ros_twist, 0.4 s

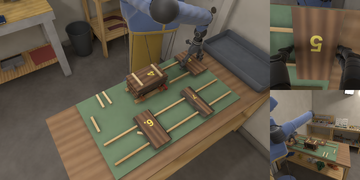R 396 222 37, 0 1 -100, -42 91 0, 148, tips 0 -86 177, 15 85 179, -15 85 179. Base. Camera 1326 -326 1032, -59 9 -80, 14 99 1

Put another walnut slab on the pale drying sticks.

twist: {linear: {x: 0.000, y: 0.000, z: 0.000}, angular: {x: 0.00, y: 0.00, z: 0.00}}
gripper: {position: 0.113}
thumb: {thumb_x: 0.000, thumb_y: 0.034, thumb_z: 0.000}
index: {index_x: 0.000, index_y: -0.042, index_z: -0.002}
middle: {middle_x: 0.000, middle_y: -0.042, middle_z: -0.002}
cmd_vel: {linear: {x: 0.000, y: 0.000}, angular: {z: 0.000}}
